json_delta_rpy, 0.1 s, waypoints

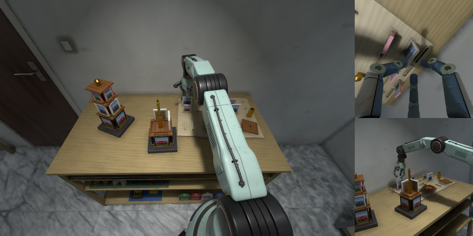R 674 -343 147, 20 -15 -97, 83 -50 25, 32, tips 0 -24 147, 21 12 147, -21 12 146. Base. Head -34 47. Camera 35 166 764, 56 -38 -73, -56 -83 0

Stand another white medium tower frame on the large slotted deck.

{"arm": {"position": {"x": 6.3, "y": -12.6, "z": -22.9}, "rotation": {"roll": 0.7, "pitch": -1.6, "yaw": -4.0}, "thumb": {"thumb_x": 0.0, "thumb_y": -0.1, "thumb_z": 0.0}, "index": {"index_x": -0.5, "index_y": 0.4, "index_z": -0.1}, "middle": {"middle_x": 0.0, "middle_y": 0.1, "middle_z": -0.1}}, "base": {"forward": -0.2, "left": -0.4, "turn_left": 0.0}, "head": {"pan": 0.6, "tilt": -0.1}}
